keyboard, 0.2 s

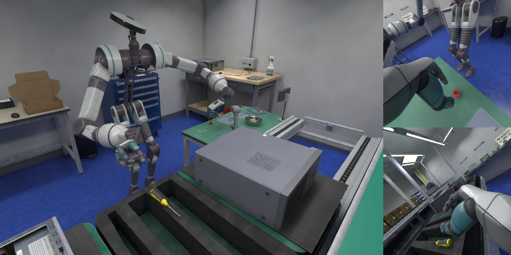R -242 512 780, 66 18 -73, -70 -20 -68, 34, tips 22 31 153, 33 85 155, 9 85 154. L 178 690 1749, -4 99 16, 90 -4 44, 27, tips 21 -26 153, 22 -91 155, 9 -55 93. Base. Camera 1496, 0 41 91, 100 1 0

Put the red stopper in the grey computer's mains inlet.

R> x1 L> a5 f13 w8 q1
